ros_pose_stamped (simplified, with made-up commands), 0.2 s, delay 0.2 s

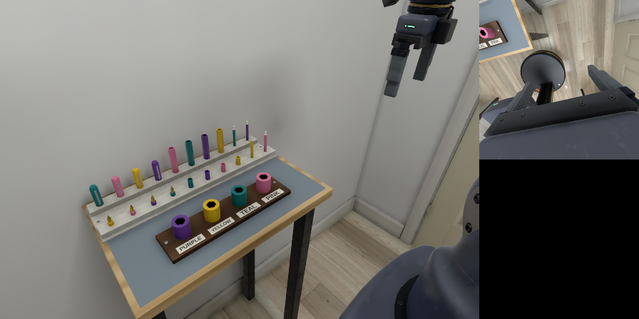R 319 -312 226, 0 0 -100, 0 -100 0, 110. Base. Camera 108 288 434, 63 -52 -57, -65 -76 -3
pose: {position: {x: 0.3195, y: -0.3123, z: 0.2265}, orientation: {x: 1.000, y: 0.000, z: 0.000, w: 0.000}}
gripper: {position: 0.1100}
base: {forward: 0.0000, left: 0.0000, turn_left: 0.000}

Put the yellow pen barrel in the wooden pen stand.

pose: {position: {x: 0.3198, y: -0.3126, z: 0.2263}, orientation: {x: 1.000, y: 0.000, z: 0.000, w: 0.000}}
base: {forward: 0.0147, left: 0.0339, turn_left: -0.049}
